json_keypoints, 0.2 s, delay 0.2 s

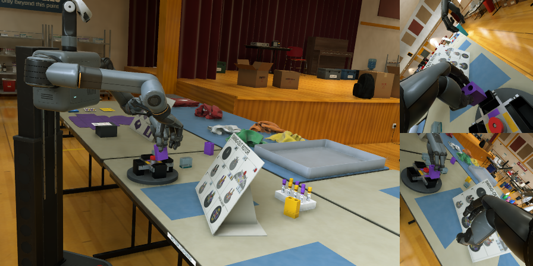R 610 -227 1061, -1 0 -100, 35 94 0, 45, tips 17 16 123, 26 78 124, 6 78 124, -13 40 66. L 460 81 975, 20 -1 -98, -71 68 -15, 22, tips 16 -29 123, 25 -67 125, 6 -68 124, -14 -42 57. Base. Camera 1076 -1466 1425, -26 94 -23, 95 29 8
{"right": {"points": [611.0, -226.6, 1181.2, 599.1, -257.2, 1061.3, 621.6, -196.1, 1061.2], "thumb": [17.2, 16.1, 123.4], "index": [26.4, 77.7, 124.3], "middle": [5.6, 77.5, 124.4], "ring": [-13.1, 40.5, 66.5]}, "left": {"points": [436.2, 82.8, 1092.5, 444.7, 95.4, 971.6, 474.6, 66.7, 978.0], "thumb": [15.8, -29.0, 123.0], "index": [25.4, -67.4, 124.6], "middle": [5.6, -67.6, 124.4], "ring": [-13.5, -42.4, 56.7]}, "base": [0.0, 0.0, 0.000]}

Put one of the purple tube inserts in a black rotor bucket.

{"right": {"points": [611.1, -226.3, 1181.2, 599.2, -257.1, 1061.3, 621.8, -195.7, 1061.1], "thumb": [17.1, 16.0, 123.4], "index": [26.6, 77.6, 124.3], "middle": [5.6, 77.9, 125.1], "ring": [-13.2, 40.5, 66.5]}, "left": {"points": [431.3, 78.6, 1089.0, 445.1, 85.0, 969.2, 464.3, 66.3, 973.5], "thumb": [21.5, -66.4, 104.9], "index": [23.4, -45.8, 117.3], "middle": [5.6, -46.6, 115.3], "ring": [-13.3, -41.7, 57.1]}}
